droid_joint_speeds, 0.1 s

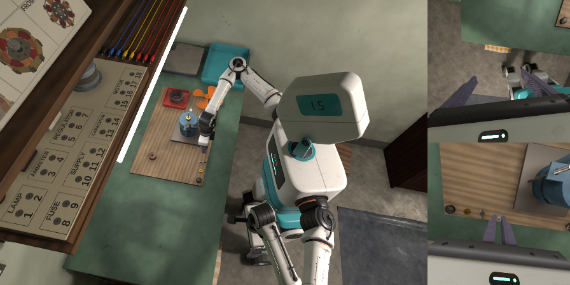R joints 101 58 -113 119 -92 75 -106, 393 -255 902, 0 0 -100, -26 -97 0, 14. L joints 114 67 -83 138 118 -101 75, 272 240 1080, 0 0 -100, 0 -100 0, 128. Torso joints 388. Base. Camera 484 462 2103, -10 -53 -84, -99 9 6

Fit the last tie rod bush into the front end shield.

[0.60, 0.05, 0.03, -0.21, 0.55, 0.38, -0.36, 1.00, 0.05, -0.02, 0.04, -0.05, 0.08, -0.05, -0.01, 0.00, -0.028, 0.000, 0.000, 0.00]
